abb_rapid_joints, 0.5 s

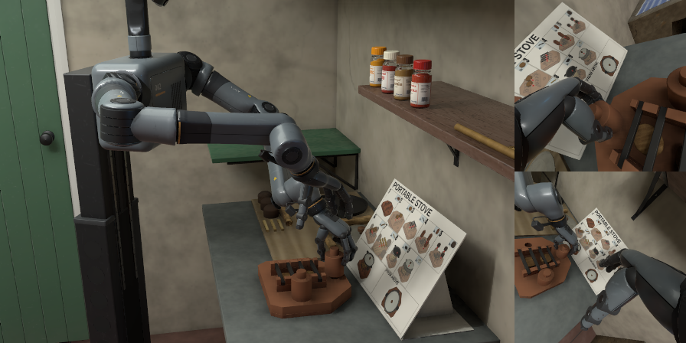R joints 59 76 -60 91 110 -52 -35, 631 -293 315, 0 0 -100, 58 81 0, 96, tips 17 -13 122, 29 106 123, 6 107 125, -18 107 121. L joints 57 21 -88 71 23 -50 80, 623 -43 93, 0 1 -100, -98 19 0, 46, tips 17 -15 124, 26 -77 125, 6 -77 125, -14 -43 56. Torso joints 816. Base. Camera 888 -1569 845, -29 91 -31, 96 29 -3
T_ROB_R: MoveAbsJ [58.9,75.6,-60.5,90.8,109.9,-52.3,-34.9], vmax, fine, tool0;
T_ROB_R: g_MoveTo 96.0;
T_ROB_R: Set_thumb [16.9,-12.8,121.9];
T_ROB_R: Set_index [29.1,106.0,123.5];
T_ROB_R: Set_middle [5.6,107.1,124.6];
T_ROB_R: Set_ring [-18.0,106.9,121.0];
T_ROB_L: MoveAbsJ [57.1,20.9,-88.1,70.6,23.5,-49.5,80.5], vmax, fine, tool0;
T_ROB_L: g_MoveTo 45.9;
T_ROB_L: Set_thumb [16.8,-14.7,123.5];
T_ROB_L: Set_index [26.3,-77.5,124.6];
T_ROB_L: Set_middle [5.6,-76.8,124.5];
T_ROB_L: Set_ring [-13.6,-43.0,56.3];
Set_torso [815.9];
Set_base [0.0,0.0,0.0];

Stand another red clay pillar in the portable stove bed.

T_ROB_R: MoveAbsJ [58.9,75.7,-60.5,90.9,109.8,-52.2,-34.8], vmax, fine, tool0;
T_ROB_R: Set_thumb [16.8,-12.7,121.9];
T_ROB_R: Set_index [29.1,105.9,123.5];
T_ROB_R: Set_middle [5.6,107.0,124.6];
T_ROB_R: Set_ring [-18.0,106.8,121.1];
T_ROB_L: MoveAbsJ [56.6,19.7,-88.7,68.4,22.8,-48.2,81.0], vmax, fine, tool0;
T_ROB_L: g_MoveTo 31.1;
T_ROB_L: Set_thumb [20.1,-44.8,116.4];
T_ROB_L: Set_index [25.4,-62.2,122.6];
T_ROB_L: Set_middle [5.6,-61.6,120.3];
T_ROB_L: Set_ring [-13.5,-43.1,56.2];
Set_base [0.0,0.1,0.0];
